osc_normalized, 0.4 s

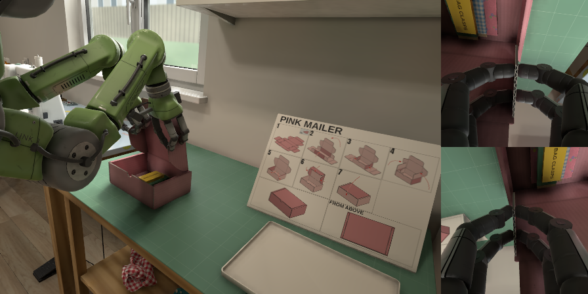R 471 -66 176, 35 -1 -94, 9 100 2, 0, tips 18 -7 147, 18 7 146, -18 7 147, -18 -7 146. L 474 121 162, 36 2 -93, -12 99 -3, 0, tips 19 8 129, 18 -6 130, -18 -7 130, -18 7 130. Base. Camera 8 -584 417, 75 57 -33, 63 -77 9

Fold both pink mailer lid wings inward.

[-0.168, -0.004, -0.137, 0.008, -0.407, 0.007, 1.00, 0.000, 0.000, 0.000, 0.000, 0.000, 0.000, 0.000, 0.000, 0.000, 0.000, 0.000, 0.000, -0.145, -0.005, -0.127, 0.001, -0.401, -0.008, 1.00, 0.000, 0.000, 0.000, 0.000, 0.000, 0.000, 0.000, 0.000, 0.000, 0.000, 0.000, 0.000, 0.000, 0.000, 0.000]
